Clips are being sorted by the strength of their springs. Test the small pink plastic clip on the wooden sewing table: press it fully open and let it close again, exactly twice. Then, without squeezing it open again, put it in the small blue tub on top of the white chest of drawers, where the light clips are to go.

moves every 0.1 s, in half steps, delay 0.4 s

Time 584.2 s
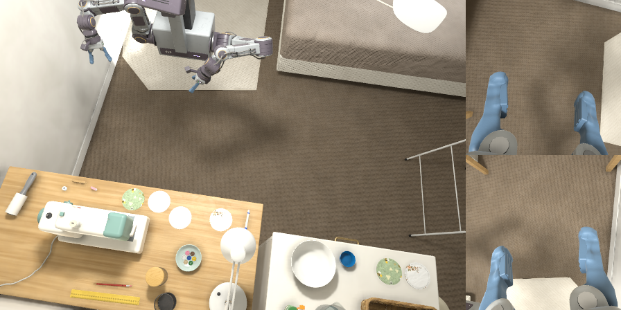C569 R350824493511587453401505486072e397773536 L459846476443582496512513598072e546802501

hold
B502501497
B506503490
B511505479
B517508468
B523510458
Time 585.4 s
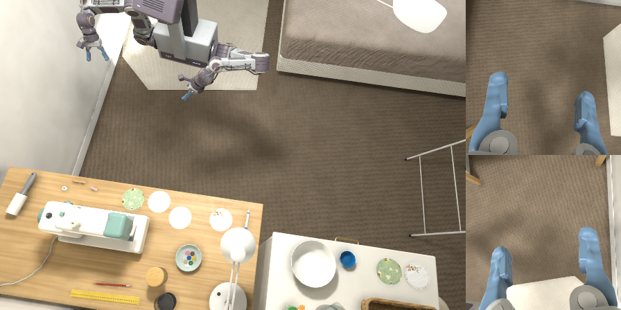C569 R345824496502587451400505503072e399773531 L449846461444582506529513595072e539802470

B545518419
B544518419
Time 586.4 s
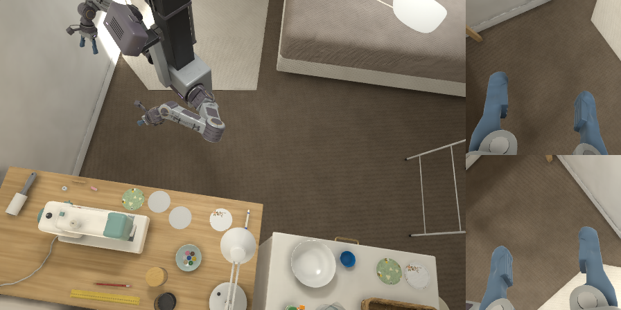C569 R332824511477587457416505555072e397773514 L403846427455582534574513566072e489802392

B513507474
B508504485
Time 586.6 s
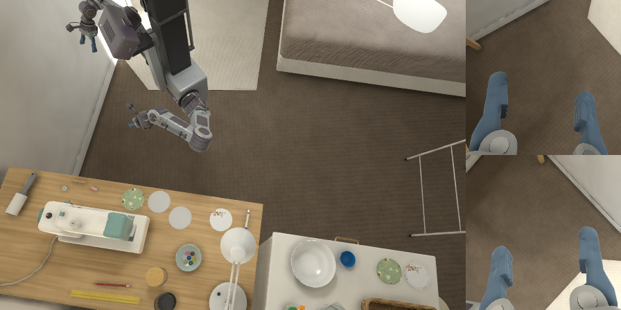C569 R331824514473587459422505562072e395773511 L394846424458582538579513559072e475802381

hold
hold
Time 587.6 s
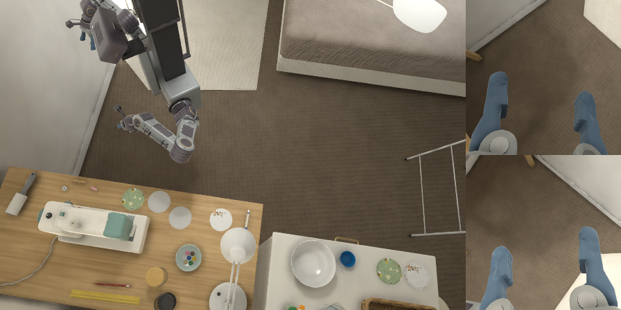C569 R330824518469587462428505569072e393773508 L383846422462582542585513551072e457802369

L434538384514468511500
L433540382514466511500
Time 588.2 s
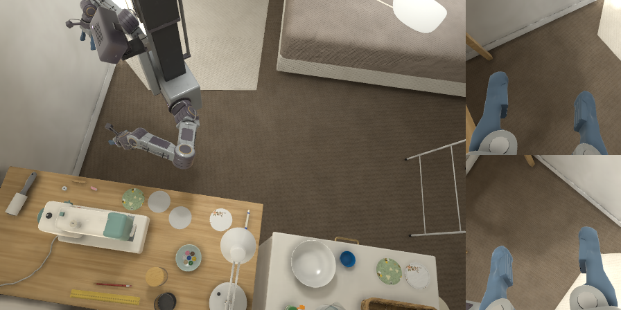C569 R330824518469587462428505569072e393773508 L372853403449575542573512567072e458809365

L432540378514466511500
L432540378514464511500
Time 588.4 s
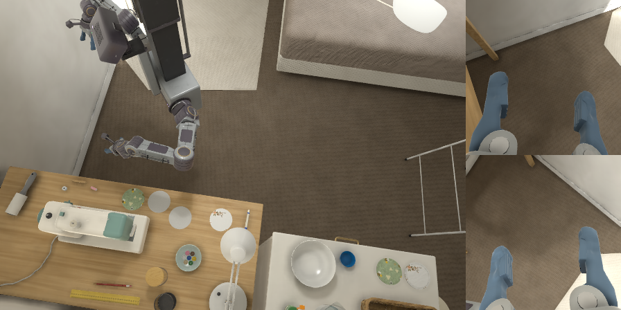C569 R330824518469587462428505569072e393773508 L366856394444572541567511574072e457812364

L433540379514464511500
L434536384514466511500
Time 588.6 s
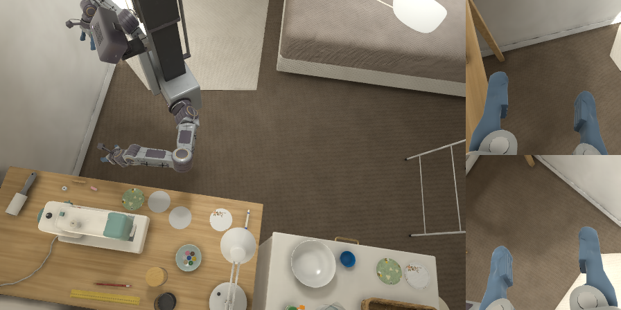C569 R330824518469587462428505569072e393773508 L360859382437568538558509581072e455816362

L439534393513470510500
L447530406510474510500
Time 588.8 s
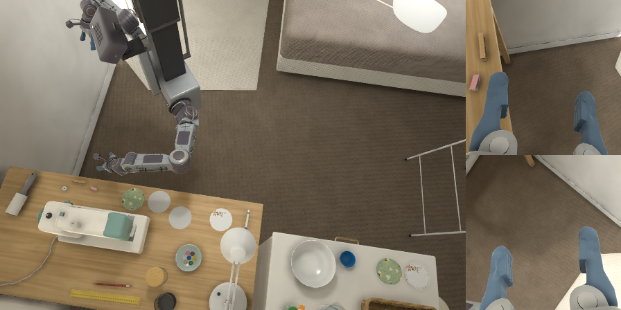C569 R330824518469587462428505569072e393773508 L356862375433565536553507585072e453817362

L457524424509478508500
L473516450
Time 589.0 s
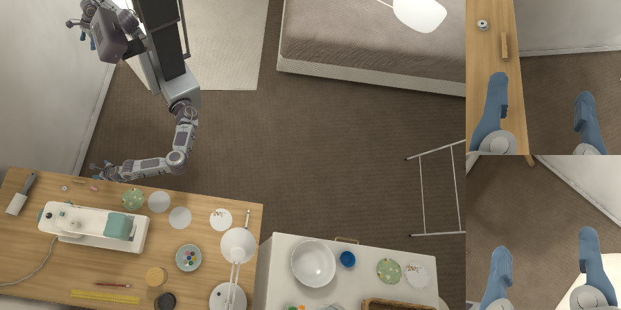C569 R330824518469587462428505569072e393773508 L350865366429562532544505590072e450819362

L486508473504490505500
hold
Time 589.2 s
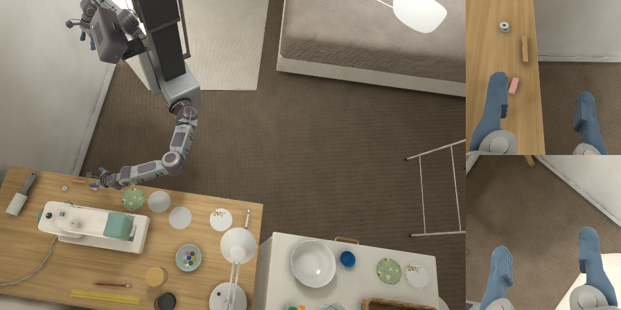C569 R330824518469587462428505569072e393773508 L346867358425559529537502593072e446822362

hold
hold
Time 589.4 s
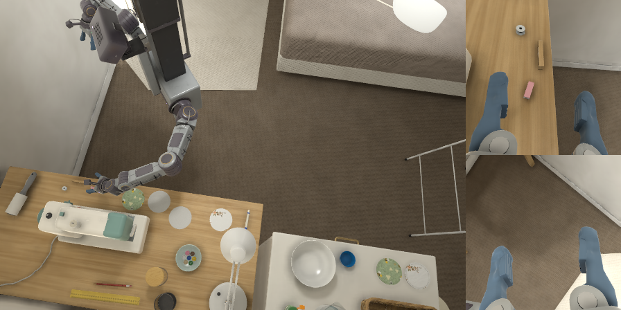C569 R330824518469587462428505569072e393773508 L342870351422557525531500595072e441825362

hold
L494520502500502500460
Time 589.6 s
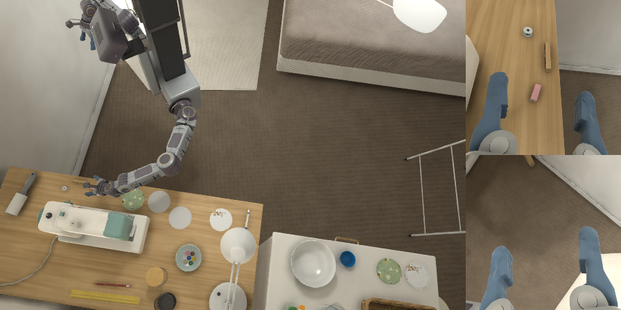C569 R330824518469587462428505569072e393773508 L341870350421556525530500595072e440825362

L488540504500502500460
L482562507500504500460
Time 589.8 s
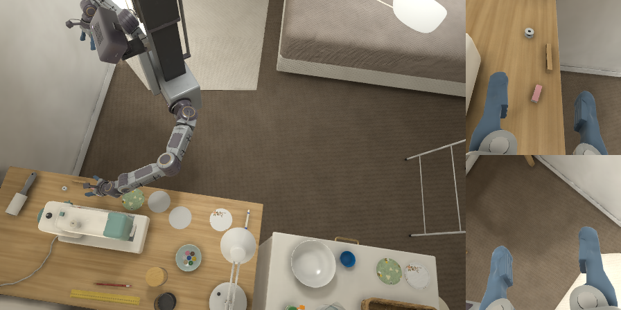C569 R330824518469587462428505569072e393773508 L341870350421556524529500596072e440826362

L479572509500504500460
L482572509500504500466
L486560509
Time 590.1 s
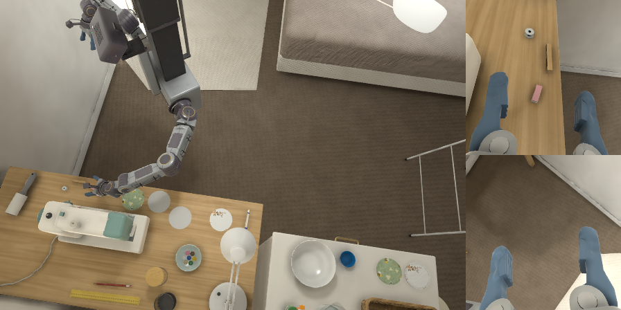C569 R330824518469587462428505569072e393773508 L341870350421556524529500596072e440826362

L491540505500502500500
hold
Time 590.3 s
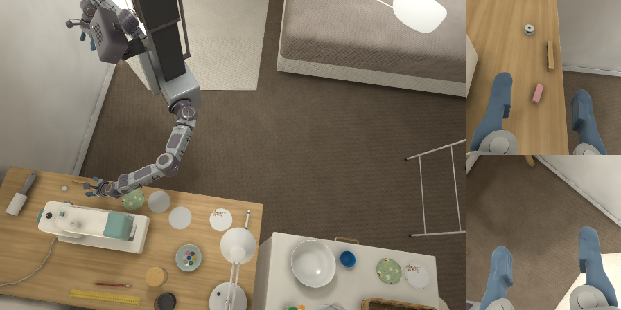C569 R330824518469587462428505569072e393773508 L340875350421556525530500595060e438828362

hold
hold
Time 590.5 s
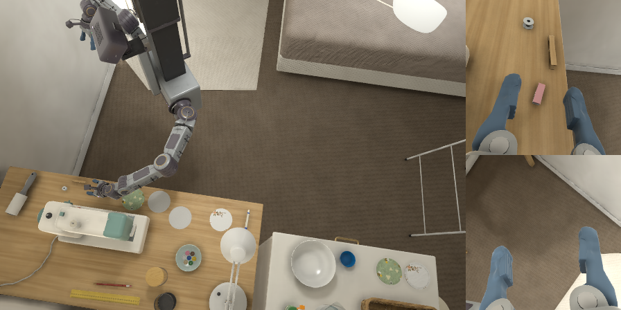C569 R330824518469587462428505569072e393773508 L338880351421556526531500595043e436831362

hold
hold
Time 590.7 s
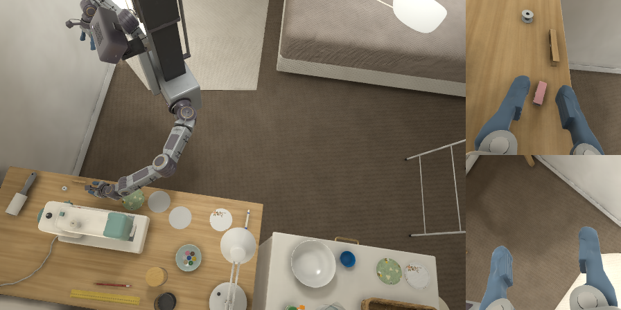C569 R330824518469587462428505569072e393773508 L337884351421556526532500595027e434833363

hold
hold
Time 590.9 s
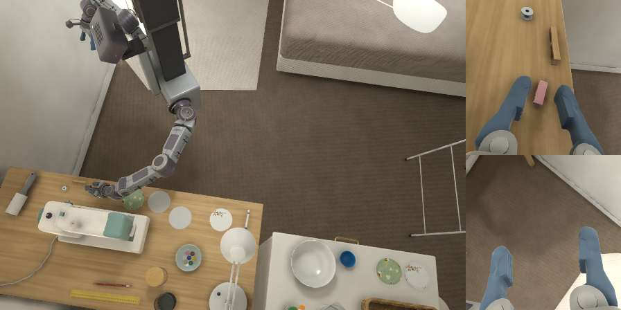C569 R330824518469587462428505569072e393773508 L337885351422556527532500595026e434834363

L502506499500500500483
L502510499500500500474
L503510500
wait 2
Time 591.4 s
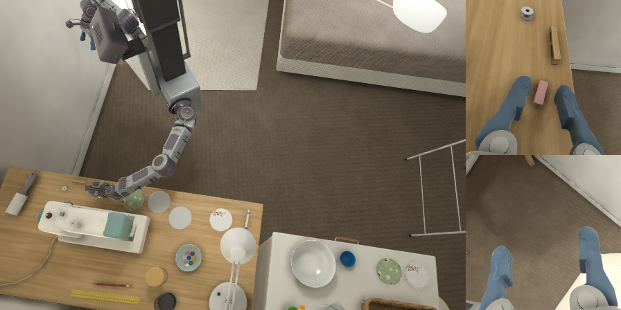C569 R330824518469587462428505569072e393773508 L337886351421556527532500595026e434834363

L500502500
hold
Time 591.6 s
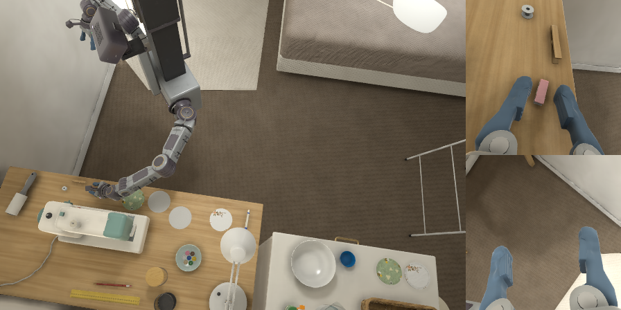C569 R330824518469587462428505569072e393773508 L337886351422556527532500595022e433834363

hold
L500508500
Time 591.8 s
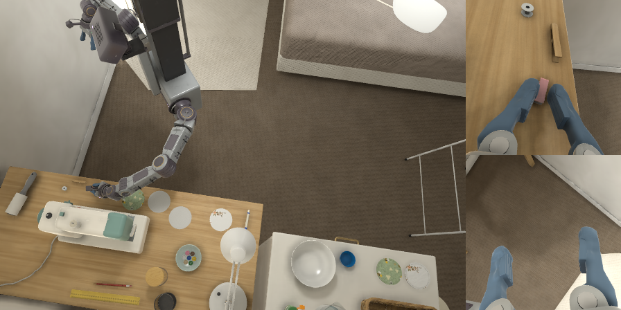C569 R330824518469587462428505569072e393773508 L337887351421556527532500595006e434835363

L500514500
L500522500
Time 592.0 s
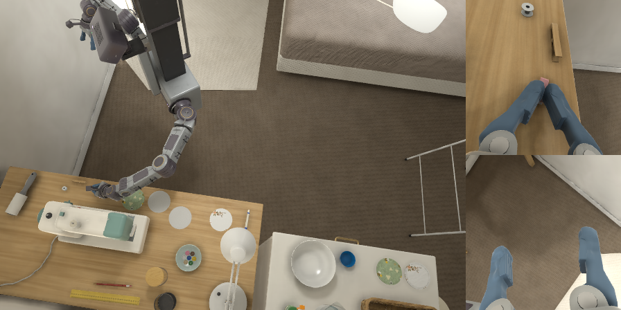C569 R330824518469587462428505569072e393773508 L337887351421556527532500595000e434835363

L500524500
L500522500
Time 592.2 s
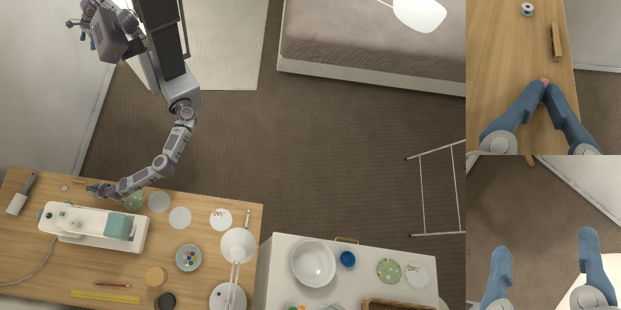C569 R330824518469587462428505569072e393773508 L337887351421556527532500595000e434835363

L500524500
hold
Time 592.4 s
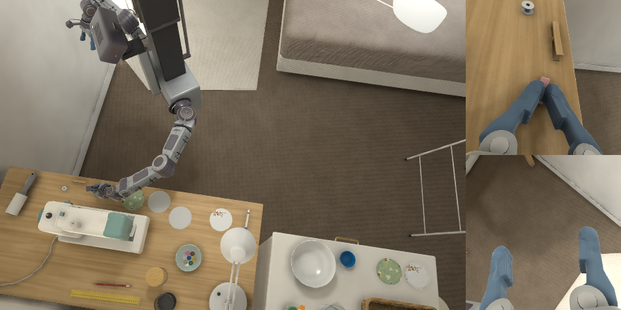C569 R330824518469587462428505569072e393773508 L337889351421556527532500595000e433836363

L500516503
hold
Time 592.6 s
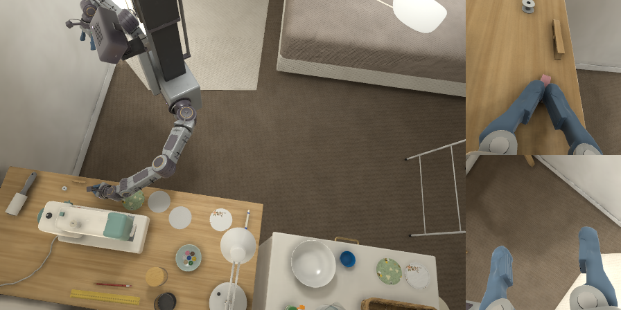C569 R330824518469587462428505569072e393773508 L337889351421556527532500595000e433836363

hold
L500506503
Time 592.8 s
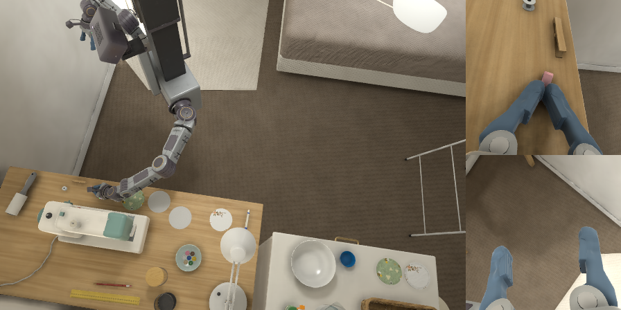C569 R330824518469587462428505569072e393773508 L337890351421555527532500595000e433837363

L501496502
L503486503
L503480503
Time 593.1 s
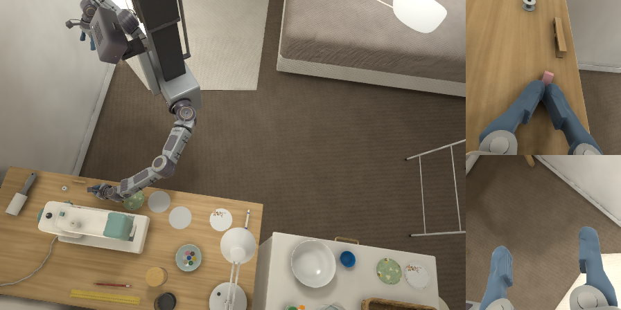C569 R330824518469587462428505569072e393773508 L337890351421555527532500595000e433837363

L503484503
hold
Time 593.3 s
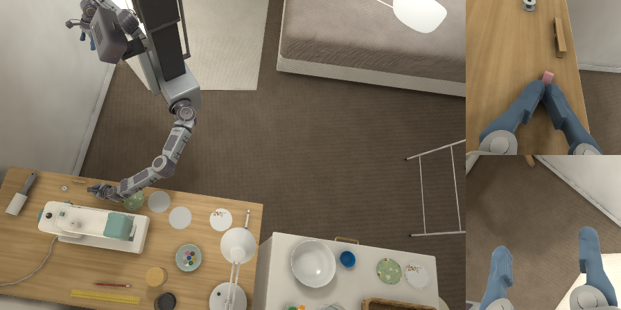C569 R330824518469587462428505569072e393773508 L337890351421555527532500595000e433837363

hold
hold
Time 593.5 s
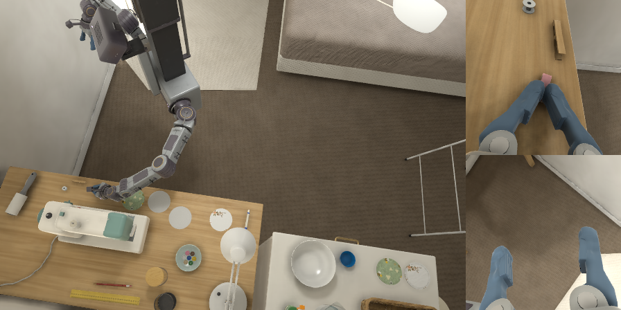C569 R330824518469587462428505569072e393773508 L337889351421555527532500595000e433836363

hold
hold
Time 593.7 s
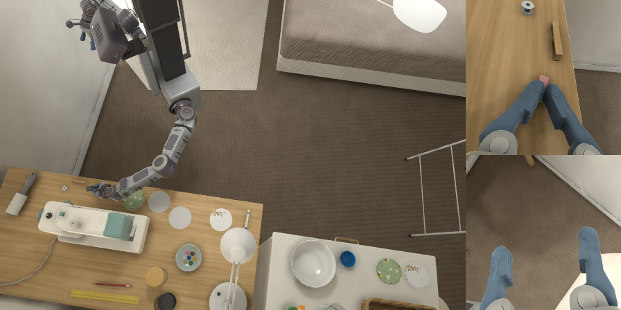C569 R330824518469587462428505569072e393773508 L338888351421556527532500595000e434835363

L497508500
L496516498
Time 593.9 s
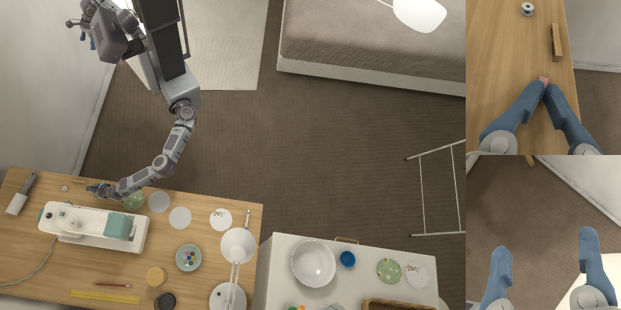C569 R330824518469587462428505569072e393773508 L337887351422556527532500595000e434835363

L497522500
L499524498
L500524500
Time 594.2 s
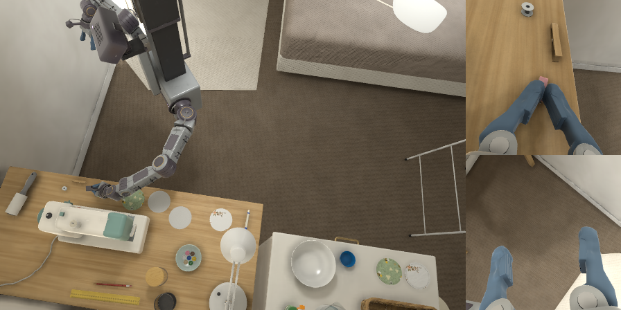C569 R330824518469587462428505569072e393773508 L337887351422556527532500595000e434835363

L500524500
L500520503
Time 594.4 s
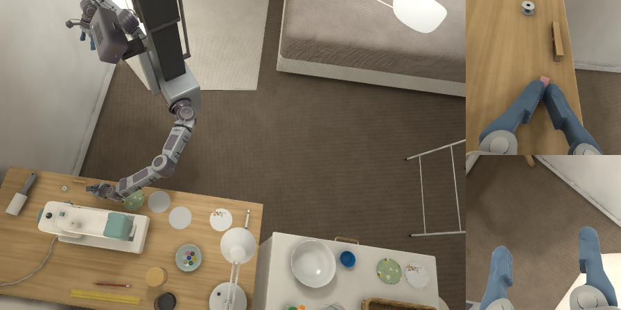C569 R330824518469587462428505569072e393773508 L337888351421556527532500595000e433835363

L500516503
hold
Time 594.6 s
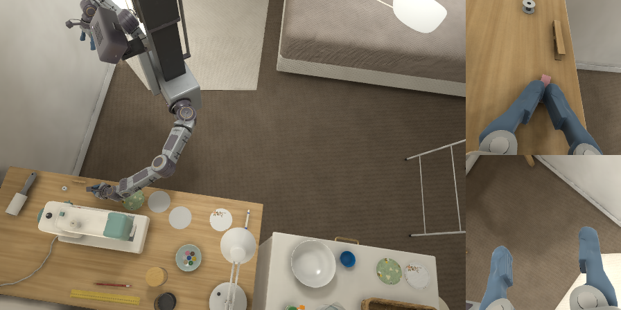C569 R330824518469587462428505569072e393773508 L337889351421556527532500595000e433836363

hold
L500506503
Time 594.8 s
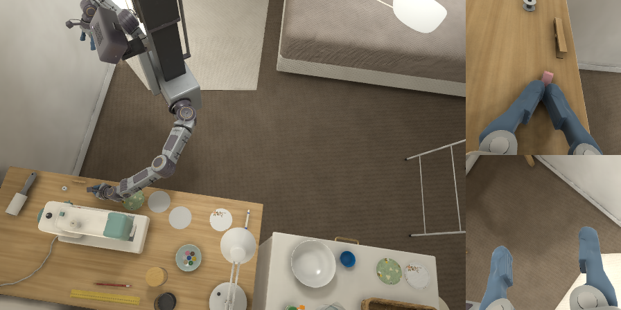C569 R330824518469587462428505569072e393773508 L337890351421555527532500595000e433837363

L500496503
L501486504
L501480504
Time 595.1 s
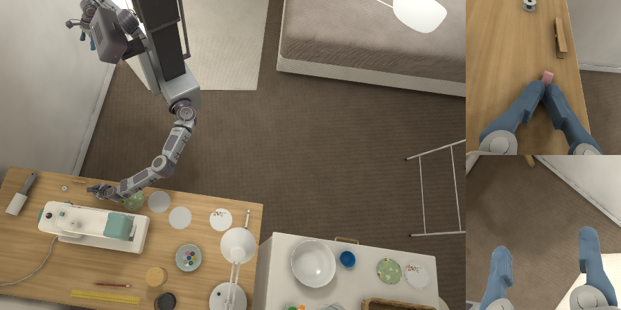C569 R330824518469587462428505569072e393773508 L337890351421555527532500595000e433837363

L498482504
L494486505500500500520
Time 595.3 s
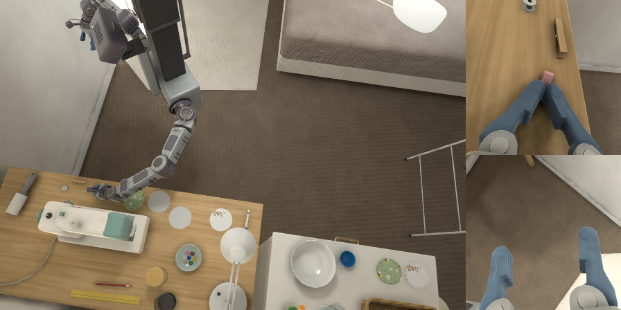C569 R330824518469587462428505569072e393773508 L337890351421555527532500595000e433837363

L488490504
L488494504
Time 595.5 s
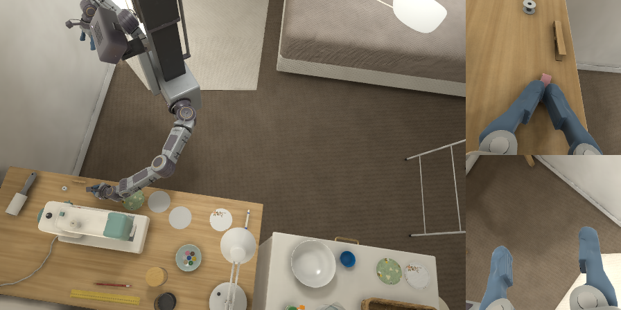C569 R330824518469587462428505569072e393773508 L337889351421555527532500595000e433836363

hold
L497500503
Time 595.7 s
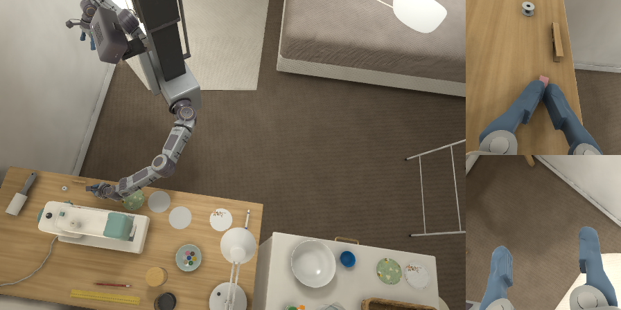C569 R330824518469587462428505569072e393773508 L337887351421556527532500595000e433835363

hold
hold
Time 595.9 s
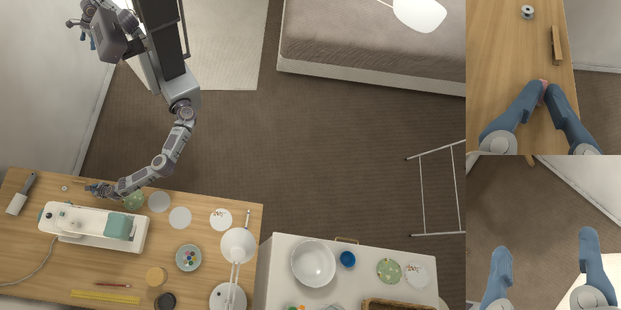C569 R330824518469587462428505569072e393773508 L336887352421556527532500595010e432835363

hold
hold
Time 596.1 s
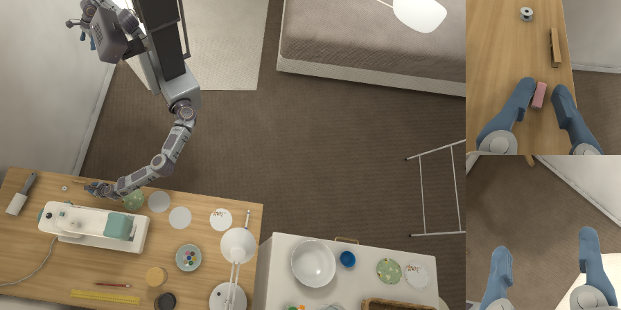C569 R330824518469587462428505569072e393773508 L335886352421556527532500595023e432835363

L497510500
L496518501
L496522501
L497522500
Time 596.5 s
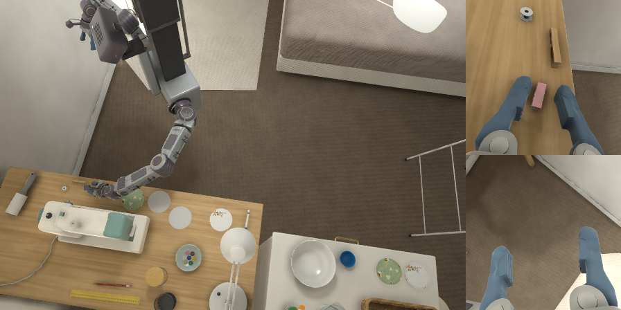C569 R330824518469587462428505569072e393773508 L335887352421556527532500595026e432835364

L500516500
L500512500
